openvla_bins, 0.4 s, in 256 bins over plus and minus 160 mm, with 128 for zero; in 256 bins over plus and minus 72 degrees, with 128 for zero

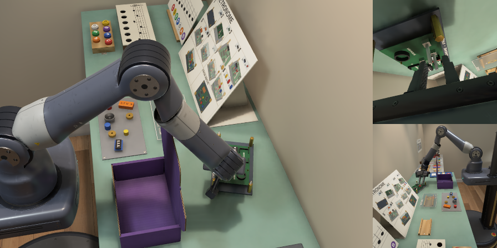R 109 118 1283, 6 11 99, -99 -12 7, 30. Base. Camera 1054, 3 -70 -71

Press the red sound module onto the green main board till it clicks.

129 128 136 128 126 129 69 128 128 128
